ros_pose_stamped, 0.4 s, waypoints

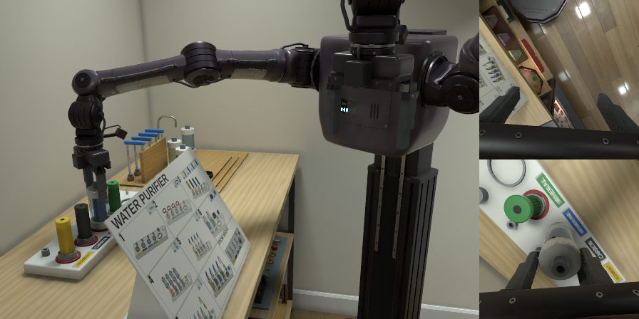R 602 -483 915, -1 0 -100, -1 100 0, 60. L 462 222 1178, 0 0 -100, 0 100 0, 110. Base. Camera 1057 584 1363, -64 -70 -32, -74 68 -2
right_pose: {position: {x: 0.6023, y: -0.4834, z: 0.9148}, orientation: {x: 0.005, y: -1.000, z: 0.000, w: 0.003}}
right_gripper: {position: 0.0600}
left_pose: {position: {x: 0.4620, y: 0.2216, z: 1.1780}, orientation: {x: 0.000, y: -1.000, z: 0.000, w: 0.001}}
left_gripper: {position: 0.1100}
base: {forward: 0.0000, left: 0.0000, turn_left: 0.000}

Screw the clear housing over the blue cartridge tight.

right_pose: {position: {x: 0.6020, y: -0.4826, z: 0.9148}, orientation: {x: 0.006, y: -1.000, z: 0.000, w: 0.003}}
right_gripper: {position: 0.0418}
left_pose: {position: {x: 0.4620, y: 0.2219, z: 1.1779}, orientation: {x: 0.000, y: -1.000, z: 0.000, w: 0.002}}
